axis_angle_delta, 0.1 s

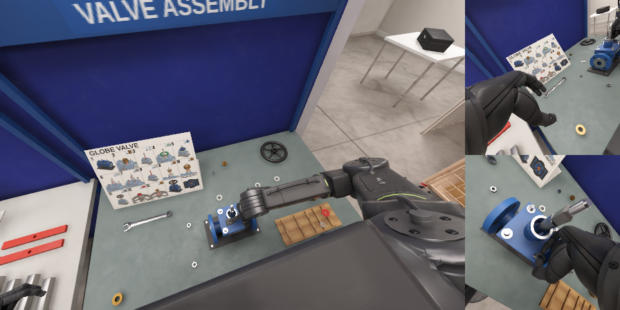R 283 -122 145, -43 0 -90, 90 0 -43, 8, tips 15 24 91, 15 51 92, 6 38 52, -9 36 47, -19 35 43. L 225 444 260, 0 -40 -92, -93 34 -14, 47, tips 13 -10 104, 20 -69 105, 5 -69 105, -8 -34 55, -18 -33 50. Base. Head -18 53. Camera 122 -22 803, 57 -19 -80, -31 -95 0

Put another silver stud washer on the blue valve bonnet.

right position: 0.0 0.0 -0.4; rotation: 0.90 0.14 -0.41 6.1; gripper: 0.0; thumb: 0.0 0.7 -0.3; index: 0.1 -0.7 -0.4; middle: 0.0 0.0 0.0; ring: 0.0 0.0 0.0; little: 0.0 0.0 0.0
left position: 0.0 0.0 0.0; gripper: 4.6; thumb: 0.0 0.1 0.0; index: 0.0 0.0 0.0; middle: 0.0 0.0 0.0; ring: 0.0 0.0 0.0; little: 0.1 0.0 0.0
base: 0.0 0.0 0.0
